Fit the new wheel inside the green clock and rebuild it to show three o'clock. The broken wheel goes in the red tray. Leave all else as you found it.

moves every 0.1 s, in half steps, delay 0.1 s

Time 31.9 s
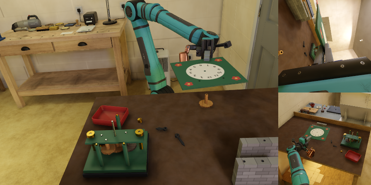C530 R564588455472500404500400500004

R620526570497492501500
R616540568497492501500
R611558565497492501500
R602576560498492499500
R588594551500492500500
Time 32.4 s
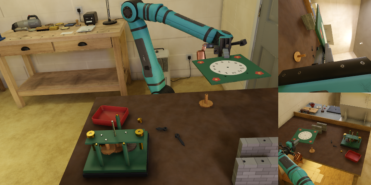C530 R588596469477500403500400500004

R575608542500492500500
R558622534499492502500
R544628525497492501500
R528626518497492501500
R516618510
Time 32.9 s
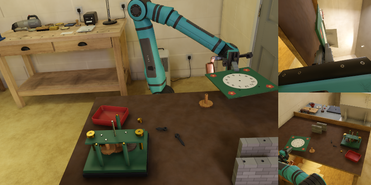C530 R601619476483500402500400500004

R506592506500496500500
R503564503
R501532503
hold
hold
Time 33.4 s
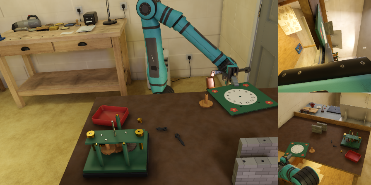C530 R603635477485500401500400500004

hold
R497498501501500498519
hold
hold
R499498504500500500500
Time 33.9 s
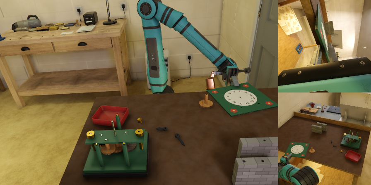C530 R603636477485500401499400500023

hold
hold
hold
R503496528
R507496555
R509496581
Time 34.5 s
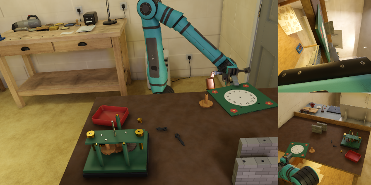C530 R603636479485500401500400500023

R509496585501500498513
R509480568502500482500
R506460544503500461500
R497430520503502429500
R492412506504506406500
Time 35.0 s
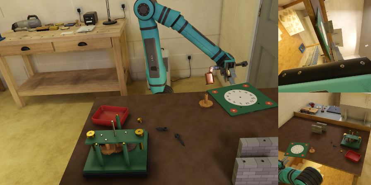C530 R605632492485503401487401499036

R485402495505510390500
R480402489505512384500
R472408482505516384500
R465416478505520384500
R458426473505524384500
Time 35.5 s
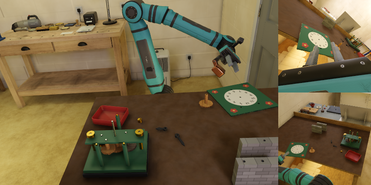C530 R602613490485518403421439501036

R455434470505528384500
R448444468505532386500
R443450462506536388500
R436458458505540390500
R431466454507544391500
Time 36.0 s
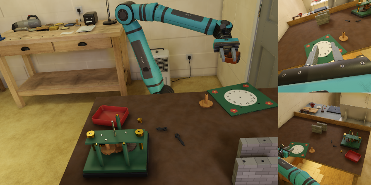C530 R592601483486535407404516521036

R424474449507548391500
R419480445506550392500
R414488442505554396500
R411494439506556401500
R407498437506558405500
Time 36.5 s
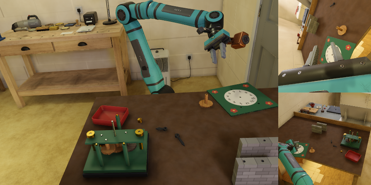C530 R575597472487550415454573550036

R406502435506562405500
R404504434508566408500
R401504431508570408500
R399504430509574410500
R399504430508576412500
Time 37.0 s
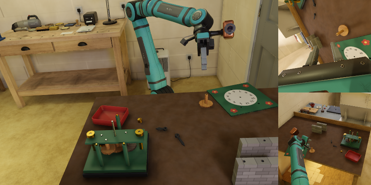C530 R556598458489564424534575557036

R399504430510580415500
R399504430509584417500
R399504430510586419500
R399504430511588422500
R399506430512590426500
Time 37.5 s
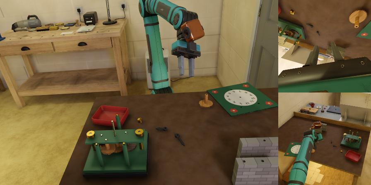C530 R535598443491575435593530521036

R399506430513594429500
R399504430514596433500
R398504432515598436500
R398504432514600439500
R398504432515602442500
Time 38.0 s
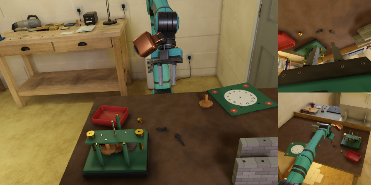C530 R514599429493585448588481457036

R399504430517604444500
R399504430516606446500
R398504432517608451500
R400502433517608455500
R400500433518610460500
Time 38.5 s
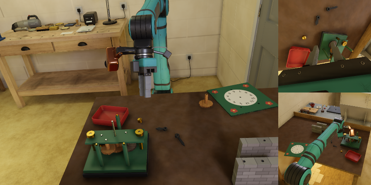C530 R493600414495593463522465409036

R400500433519610462500
R400500433520612467500
R400500433518614470500
R400500433519614475500
R400500433518616477500
